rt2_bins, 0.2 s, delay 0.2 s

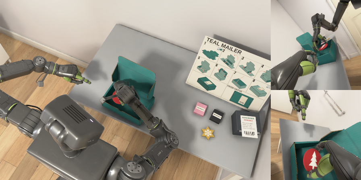R 412 46 908, 3 -4 -100, 71 71 -1, 77, tips 15 0 125, 24 92 125, 6 92 125, -10 43 56, -22 42 51. L 375 266 917, 18 -44 -88, -36 80 -47, 0, tips 33 -78 95, 29 -110 122, 5 -40 64, -10 -38 59, -22 -37 55. Base. Camera -119 -309 2136, 43 22 -88, 47 -88 1

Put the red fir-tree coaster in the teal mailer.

0 128 128 126 128 128 128 89 128 128 128 128 128 128 128 128 128 128 128 128 128 128 128 128 128 128 128 128 128 255 128 128 128 128 128 128 128 128 128 128 128 128 128 128 128 128 128 128
